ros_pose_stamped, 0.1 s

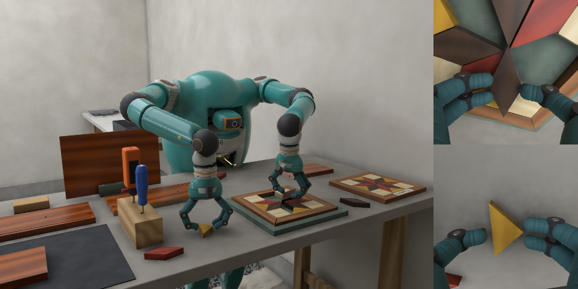R 596 -323 12, 0 -1 -100, 22 98 -1, 40, tips 0 -29 130, 12 28 131, -12 28 131. L 554 -6 34, -10 11 -99, -92 -39 5, 29, tips 0 24 130, 12 -22 131, -12 -22 131. Base. Camera 1393 -708 432, -86 46 -21, 47 88 -1
right_pose: {position: {x: 0.5961, y: -0.3228, z: 0.0119}, orientation: {x: 0.109, y: 0.994, z: -0.006, w: 0.002}}
right_gripper: {position: 0.0403}
right_thumb: {thumb_x: 0.0000, thumb_y: -0.0293, thumb_z: 0.1296}
right_index: {index_x: 0.0115, index_y: 0.0279, index_z: 0.1310}
right_middle: {middle_x: -0.0115, middle_y: 0.0281, middle_z: 0.1306}
left_pose: {position: {x: 0.5537, y: -0.0058, z: 0.0339}, orientation: {x: -0.831, y: 0.551, z: 0.074, w: 0.017}}
left_gripper: {position: 0.0291}
left_thumb: {thumb_x: 0.0000, thumb_y: 0.0243, thumb_z: 0.1296}
left_index: {index_x: 0.0115, index_y: -0.0219, index_z: 0.1314}
left_middle: {middle_x: -0.0115, middle_y: -0.0218, middle_z: 0.1314}
base: {forward: 0.0000, left: 0.0000, turn_left: 0.000}

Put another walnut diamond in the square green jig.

right_gripper: {position: 0.0405}
right_thumb: {thumb_x: 0.0000, thumb_y: -0.0298, thumb_z: 0.1294}
right_index: {index_x: 0.0115, index_y: 0.0282, index_z: 0.1313}
right_middle: {middle_x: -0.0115, middle_y: 0.0284, middle_z: 0.1307}
left_pose: {position: {x: 0.5530, y: -0.0024, z: 0.0286}, orientation: {x: -0.832, y: 0.552, z: 0.060, w: 0.008}}
left_gripper: {position: 0.0141}
left_thumb: {thumb_x: 0.0000, thumb_y: 0.0098, thumb_z: 0.1211}
left_index: {index_x: 0.0115, index_y: -0.0106, index_z: 0.1262}
left_middle: {middle_x: -0.0115, middle_y: -0.0105, middle_z: 0.1263}
base: {forward: 0.0000, left: -0.0001, turn_left: 0.000}
